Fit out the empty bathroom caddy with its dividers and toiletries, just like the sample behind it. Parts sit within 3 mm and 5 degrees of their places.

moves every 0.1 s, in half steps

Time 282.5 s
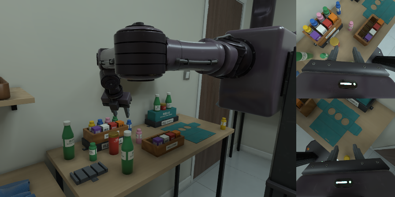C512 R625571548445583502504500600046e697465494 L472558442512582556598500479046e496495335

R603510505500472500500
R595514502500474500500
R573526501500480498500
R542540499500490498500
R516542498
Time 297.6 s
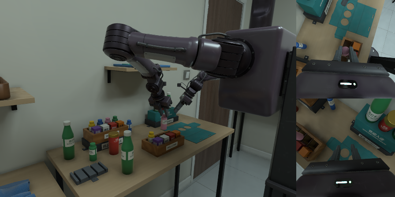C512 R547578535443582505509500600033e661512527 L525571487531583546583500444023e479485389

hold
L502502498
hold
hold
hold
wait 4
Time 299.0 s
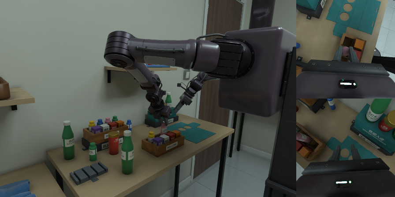C512 R546578535443582505509500600033e661512527 L525584487531583546583500444023e479489392

L500540498
L502526498
L501516496
L499506496
L500502498
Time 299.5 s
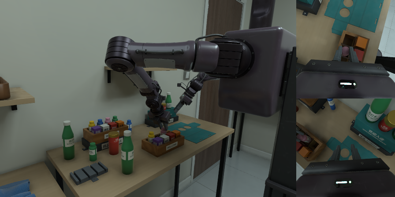C512 R547578535443582505509500600033e661512527 L525590486531583546583500444023e479493394

hold
hold
L500500498500500500511
hold
hold
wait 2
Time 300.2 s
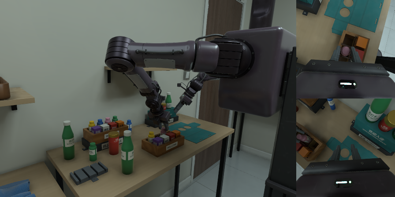C512 R547578535443582505509500600033e661512527 L525590487531583546583500444034e480493394

L502498498
L502488498
L502474498
L493460493500494500500
L478452483500484500500
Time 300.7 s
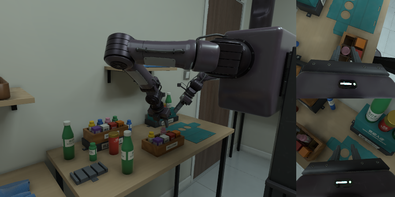C512 R547578535443582505509500600033e661512527 L524584486529583547585500447034e479491392

L460454471502476500513
L449462462502468500500
L443472461500464500500
L441478461500464500500e505490443
L443482461500464500500e507494447
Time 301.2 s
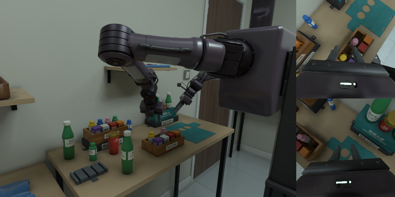C512 R546578535443582505509500600033e661511527 L509575476513583554597500476047e479488373

L443484461500464500500
L444488459500464500500
L442486459500464500500
L442488459500464502500
L442490459500464502500
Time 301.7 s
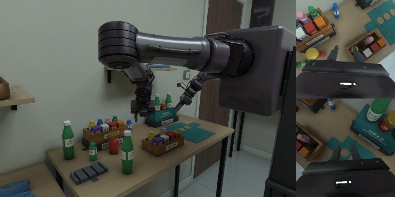C512 R546578534443582505509500600033e661511527 L492572465494583556599500511047e483489357

L442492459498464500500
L444492459500464500500
L444492459500464500500
L444494457500464500500
L442496457500464502500
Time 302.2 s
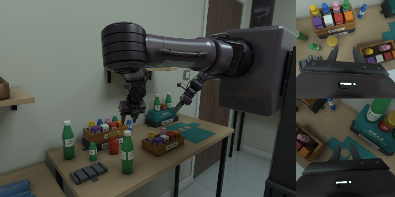C512 R546578534443582505509500600033e661511527 L476570454476583550590500544047e488492347

L444498457500464502500
L444498457500464500500
L444500455500462500500
L444502457500462500500
L444504457500464500500
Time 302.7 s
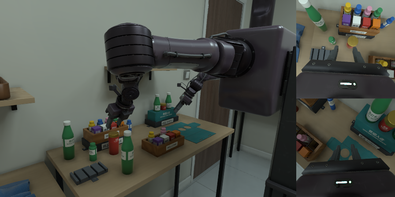C512 R546578534443582505509500600033e661511527 L460571442460583539569499572047e491493342

L446510456498466500500
L450518458498466500500
L462528469500474502500
L479544480500486502500
L493544491500494500500
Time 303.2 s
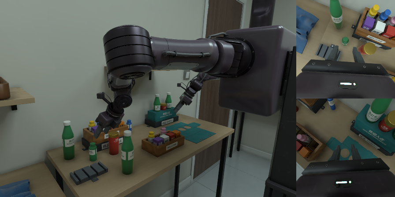C512 R546578534443582505509500600033e661511527 L450579434452583528551500586047e490494342

L499528496
L504514499
L504504499
hold
hold
hold
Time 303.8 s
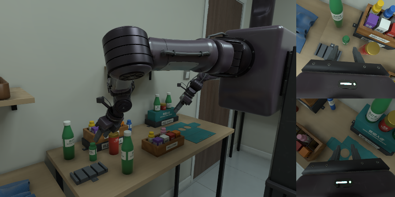C512 R546578534443582505509500600033e661511527 L449582434452583528551500586047e490494343

hold
hold
L504496501
hold
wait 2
L489508505
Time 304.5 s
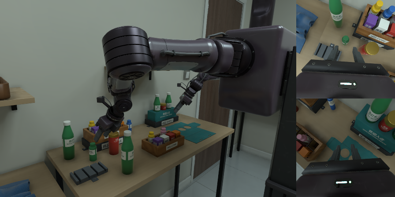C512 R546578534443582505509500600033e661511527 L450582434452583528551500586047e490494343

L476518515
L465526523e476494547
L459530525
L461528523
L474526515500500500474
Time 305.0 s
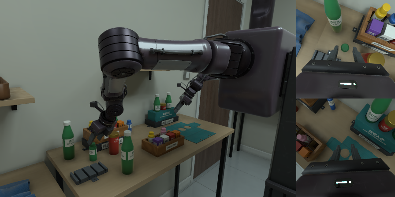C512 R546578535443582505509500600033e661512527 L440589440452583528551500586047e484494354

L487520508
L496514502
L500506500
hold
L502498500
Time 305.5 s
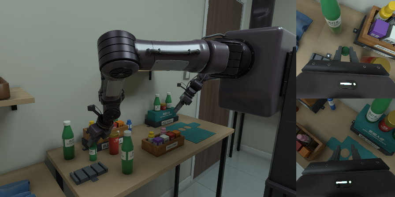C512 R546578534443582505509500600033e661512527 L438593441452583528551500586023e483495357

hold
L502498500500500502497
hold
L502498498500500500500
hold
hold
L502498500
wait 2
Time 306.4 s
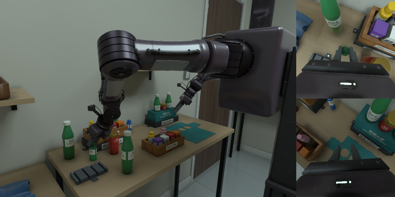C512 R546578534443582505509500600033e661512527 L438593441452583528551500586023e483495357

L502482498
L502460498
L504432499
L510410501500502500500
L527402503500512500500
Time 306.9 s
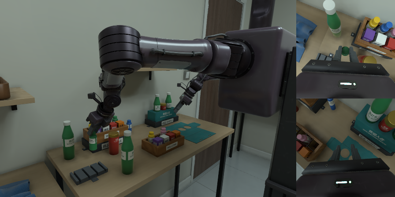C512 R546578534443582505509500600033e661512527 L439577441452583529552500585023e485492352

L545406506500520500500
L564420510500528500500
L576436515500534500500
L581452518500536500500
L579462520500538500500
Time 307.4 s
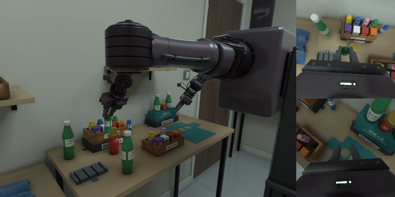C512 R546578534443582505509500600033e661512527 L457559445463583542575500566023e490492342

L577470520500538500500
L577478522500538500500
L576482525500536500500
L576484527500536500500
L574488529500538500500
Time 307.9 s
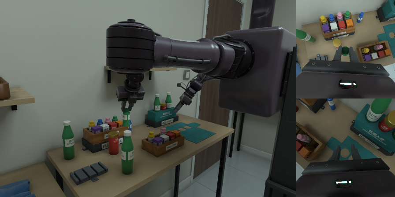C512 R546578534443582505509500600033e661512527 L478554452479583552593500536023e491492341

L572490529500538500500
L571492531500536500500e485486526
L571496533500536500500e482480533
L569498536502538500500
L567498536502536500500
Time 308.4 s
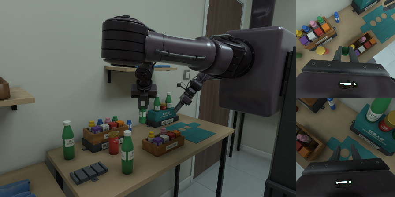C512 R546578535443582505509500600033e661512527 L497553461499583556600501501023e487488348

L565500538500536500500
L564502540500536500500
L564506542500536500500
L562506545500538500500e481480571
L560508547500538500500e484478577
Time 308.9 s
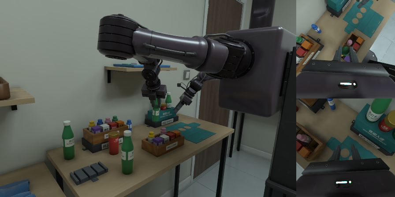C512 R546578534443582505509500600033e661512527 L514554474518583553594501467023e482484364

L558510547502536500500
L559512549502536500500
L557516549500536500500
L553522552500536500500
L551528552500536500500
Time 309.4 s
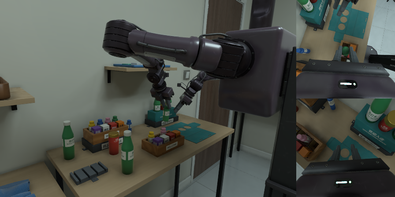C512 R546578535443582505509500600033e661512527 L529560488535583543577501436023e480482387

L542534545500530500500
L530536532502522500500
L514530514
L504520501500502500500
L499508496500500500500
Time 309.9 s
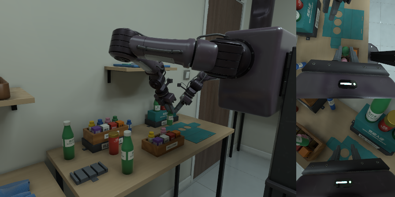C512 R547578535443582505509500600033e661512527 L535568495541583538568501426023e481486400

hold
hold
hold
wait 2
L499498494
hold
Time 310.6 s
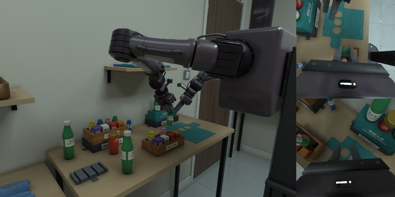C512 R547578535443582505509500600033e661512527 L535568495541583538568501426023e481486400

hold
hold
L500514498e501502508
L499532496e504510514
L499546496
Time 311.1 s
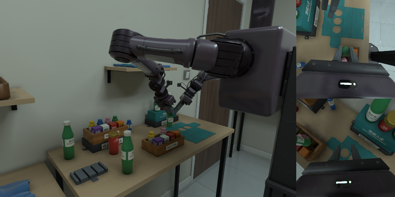C512 R547578535443582505509500600033e661512527 L534571494541583538568500426023e481486401

L498554496
L499556496
L501554496
L500544498
L500534498
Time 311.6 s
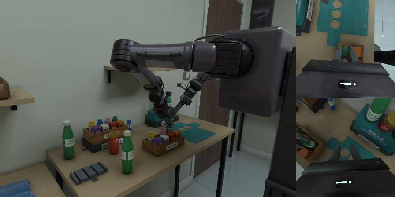C512 R547578535443582505509500600033e661512527 L534586494541583538568500426023e482494404

L500524498
L501514496
hold
L500500498
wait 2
L500500498500500500510
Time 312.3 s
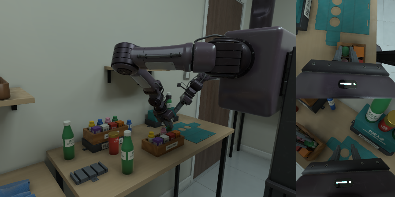C512 R547578535443582505509500600033e661512527 L534590494541583538568501426023e482496405

hold
hold
hold
L502496498
L501482496
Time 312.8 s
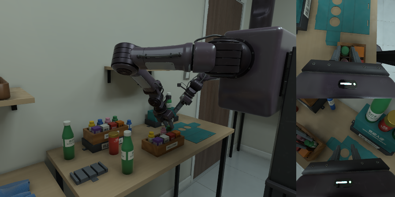C512 R547578535443582505509500600033e661512527 L534590494541583538568500426033e482496405

L498466498
L486454504502490500500
L473448509502480500513
L459458513502472500500
L454468516504466499500
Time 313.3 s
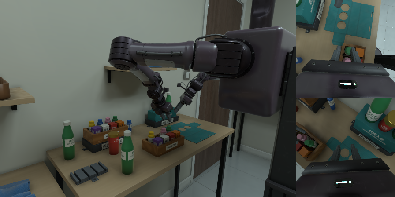C512 R547578535443582505509500600033e661512527 L529579497536582544577501436033e481492400

L450478518504464499500
L450482518504464499500e499496490
L450486516504464499500
L450488516504464499500
L450490516504464499500
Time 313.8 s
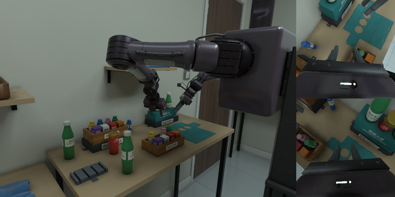C512 R547578535443582505509500600033e661512527 L515574502518580557594502466046e480492395

L450492516504464499500
L450492516504464499500
L450492516504464499500
L449494514504464499500
L449496514502464500500
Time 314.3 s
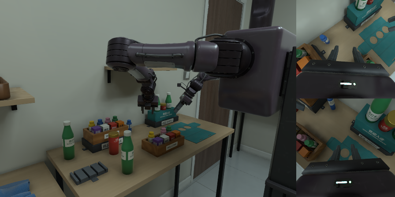C512 R547578535443582505509500600033e661512527 L500573507498578562600502500046e480493395

L449498514502464500500
L449500514504464499500
L449500514504464501500
L451502514504464501500e506502531
L453506512504464499500
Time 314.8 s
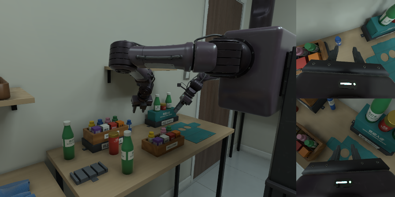C512 R546578535443582505509500600033e661512527 L486573512477576561594501534046e481495401

L455512510502468500500
L469526506502478500500
L484536502502488500500
L494532497500494500500
L500520498
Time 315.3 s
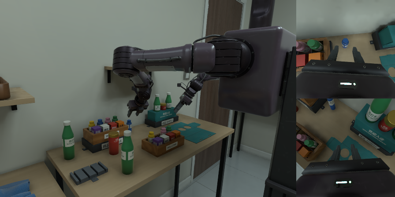C512 R547578535443582505509500600033e661512527 L479580514467576556586500551046e482499406

hold
hold
hold
L500498498
L498500498
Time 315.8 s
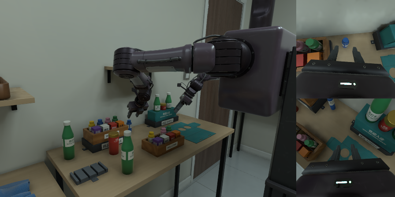C512 R547578535443582505509500600033e661511527 L479582514467576556586500551046e483500406

L493508509
L487516522
L480524535
L475530539
L478532535
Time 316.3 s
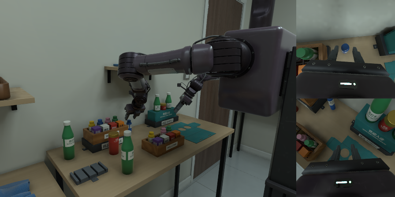C512 R547578535443582505509500600033e661512527 L473588522467576556586500551046e486503413

L483526526502500502475
L490520513
L496514502
L500506498
L500500498
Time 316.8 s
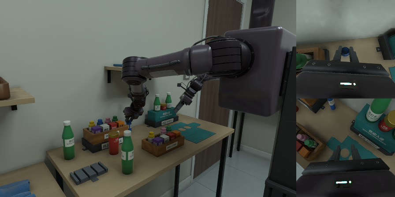C512 R547578535443582505509500600033e661511527 L471593526466575557586500551023e488507417

hold
hold
L503482494500502500497
L509466489500506500500
L521456475500516500500
L535454459500528500500
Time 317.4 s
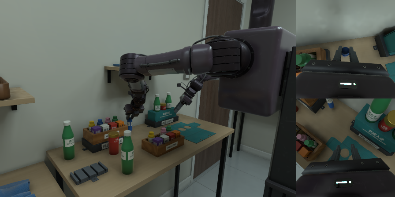C512 R547578535443582505509501600033e661511527 L474587524470575558589500546023e486503413

L544454452500534500500
L548458450500536500500
L548462450500536500500e483468446
L548464452500536500500
L548466452500536500500
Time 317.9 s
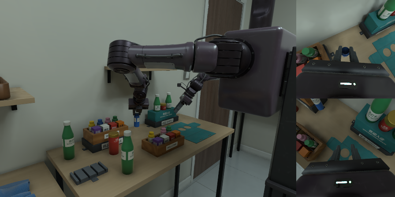C512 R547578535443582505509500600033e661512527 L486576511490575565599501514023e480494396

L548468450500536500500
L548470448500536500500
L548470448500536500500
L548472448500536500500
L548474448500536500500
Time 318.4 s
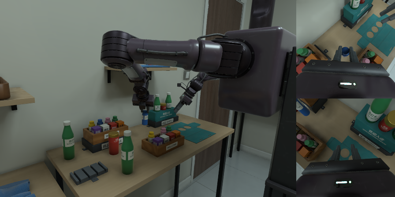C512 R546578534443582505509500600033e661512527 L499568497512575565598501480023e479490381

L550478447500538500500e501484464
L550482447500536500500
L548484448500536498500
L546490448500536498500
L537502457500530500500
